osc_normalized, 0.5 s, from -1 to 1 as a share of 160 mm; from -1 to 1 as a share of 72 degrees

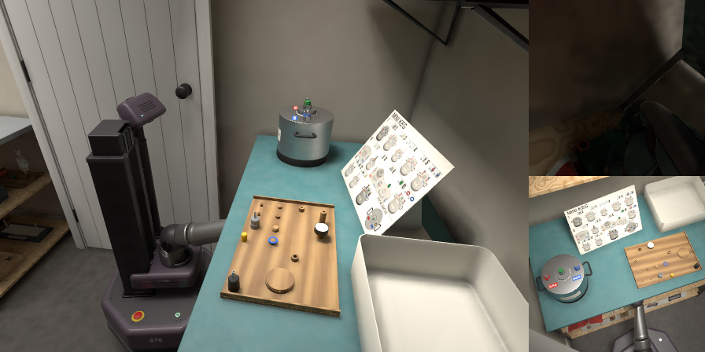R 688 261 520, 30 10 -95, 87 37 31, 18, tips 17 24 106, 17 70 107, 6 43 73, -10 40 65, -21 39 59. Base. Camera 323 -998 1394, 9 85 -51, 100 -8 4

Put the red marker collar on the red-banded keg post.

[0.053, 0.123, -0.249, -0.126, 0.140, 0.021, 0.56, 0.000, 0.000, 0.000, 0.000, 0.000, 0.000, 0.000, 0.000, 0.000, 0.000, 0.000, 0.007, 0.000, 0.000, 0.000, 0.000, 0.000, 0.000]
